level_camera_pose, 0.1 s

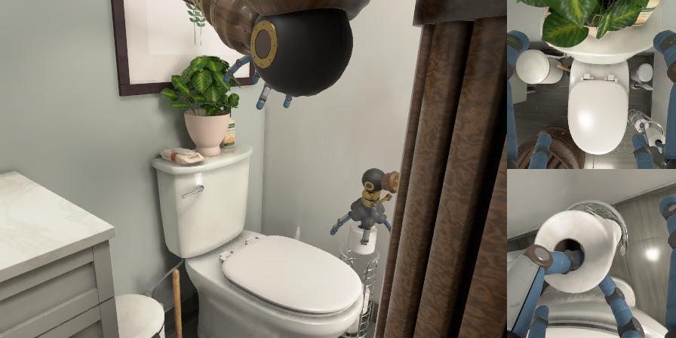R 447 680 1285, 8 93 35, -19 36 -92, 29, tips 0 -24 179, 116 0 177, 0 25 179, -116 0 177. L 17 130 1235, -40 89 21, -7 -26 96, 195, tips 0 109 179, 110 0 179, 0 -109 179, -110 0 179. Camera 1167, 1 31 95, 100 -2 0
R612670571508593535481536408029t500500500i500500500m500500500r500500500 L504532559460589521493474596195t500500500i500500500m500500500r500500500

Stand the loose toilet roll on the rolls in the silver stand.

R612671571508593535481536409015t500507497i501500500m500489494 L504533559t500500501
